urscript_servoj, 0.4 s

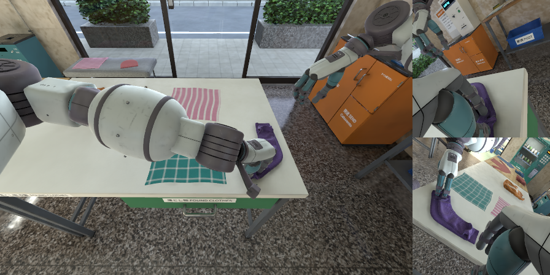R joints 126 63 -90 84 126 -80 -73, 742 -377 937, 0 1 -100, -3 100 1, 31, tips 21 32 153, 30 83 155, 6 84 154. L joints 120 28 -102 132 37 -58 66, 511 -155 824, 8 -11 -99, -58 80 -14, 16, tips 21 -40 153, 30 -76 155, 6 -76 155. Torso joints 329. Base. Head 0 48. Camera 244 0 1277, 67 0 -74, 0 -100 0
servoj([2.1949, 1.0910, -1.5666, 1.4609, 2.2018, -1.3959, -1.2781]) # right
rq_move(189) # right
set_thumb([0.021, 0.032, 0.153]) # right
set_index([0.030, 0.083, 0.155]) # right
set_middle([0.006, 0.084, 0.154]) # right
servoj([2.0899, 0.4862, -1.7801, 2.3111, 0.6460, -1.0135, 1.1546]) # left
rq_move(222) # left
set_thumb([0.021, -0.040, 0.153]) # left
set_index([0.030, -0.076, 0.155]) # left
set_middle([0.006, -0.076, 0.155]) # left
set_torso([0.329])
set_base([0.000, 0.000, 0.0000])
set_head([0.0026, 0.8384])

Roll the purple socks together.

servoj([2.1942, 1.0895, -1.5667, 1.4575, 2.2025, -1.3967, -1.2799]) # right
set_index([0.030, 0.084, 0.154]) # right
servoj([2.0818, 0.4813, -1.7832, 2.2992, 0.6398, -1.0081, 1.1522]) # left
rq_move(247) # left
set_thumb([0.021, -0.045, 0.154]) # left
set_index([0.030, -0.070, 0.154]) # left
set_middle([0.006, -0.069, 0.154]) # left
set_base([0.000, 0.000, 0.0001])
